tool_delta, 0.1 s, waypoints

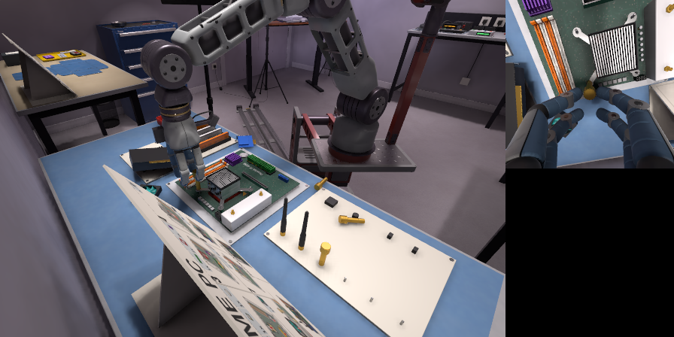R -158 362 480, 0 100 0, 53 0 -85, 19, tips 18 -18 146, 18 18 147, -18 17 146, -18 -17 146. Base. Camera 439, 0 59 81, 100 1 0

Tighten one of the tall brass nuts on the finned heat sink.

R504512499500500419501t500499500i500500500m500500500r500501500 B500500500
